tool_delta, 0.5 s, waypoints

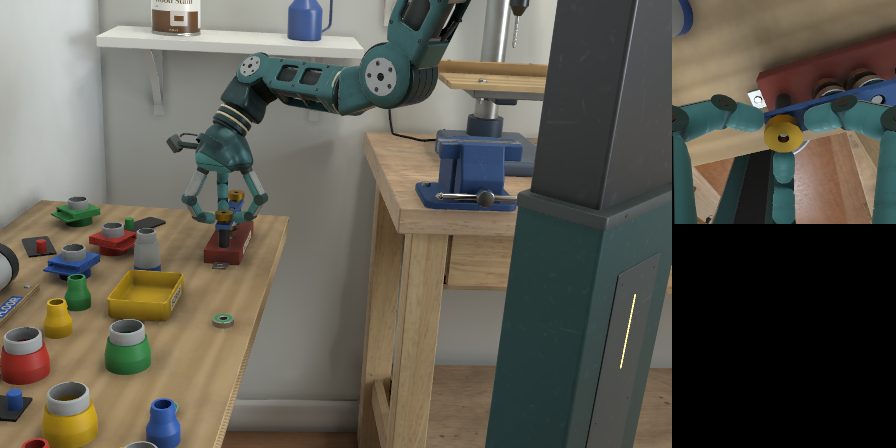R -162 430 1224, 1 100 0, 76 0 65, 36, tips 0 -26 137, 23 13 136, -23 13 136. Base. Camera 501, 2 33 94, 100 -6 0

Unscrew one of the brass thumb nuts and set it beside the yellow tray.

R499500501501500605489t500504500i494497500m505497500 B500500500
